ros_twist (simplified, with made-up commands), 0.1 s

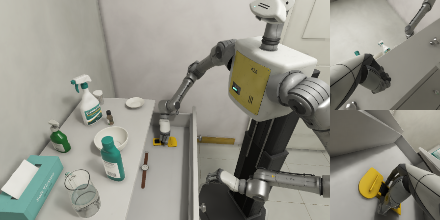R 406 -293 10, 15 0 -99, 26 96 4, 24, tips 15 23 123, 17 79 123, 7 47 80, -11 43 71. L 298 103 69, 51 -49 -71, -51 49 -71, 0, tips 17 -42 134, 25 -52 135, 7 -54 135, -11 -56 131. Camera 706 653 984, -25 -77 -59, -95 32 -2

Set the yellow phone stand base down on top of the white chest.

right_twist: {linear: {x: 0.000, y: 0.000, z: 0.000}, angular: {x: 0.00, y: 0.00, z: 0.00}}
right_gripper: {position: 0.024}
right_thumb: {thumb_x: 0.000, thumb_y: 0.000, thumb_z: 0.000}
right_index: {index_x: 0.000, index_y: 0.000, index_z: 0.000}
right_middle: {middle_x: 0.000, middle_y: 0.000, middle_z: 0.000}
right_ring: {ring_x: 0.000, ring_y: 0.000, ring_z: 0.000}
left_twist: {linear: {x: -0.003, y: 0.001, z: 0.001}, angular: {x: 0.00, y: 0.00, z: 0.00}}
left_gripper: {position: 0.000}
left_thumb: {thumb_x: 0.000, thumb_y: 0.000, thumb_z: 0.000}
left_index: {index_x: 0.000, index_y: 0.000, index_z: 0.000}
left_middle: {middle_x: 0.000, middle_y: 0.000, middle_z: 0.000}
left_ring: {ring_x: 0.000, ring_y: 0.000, ring_z: 0.000}
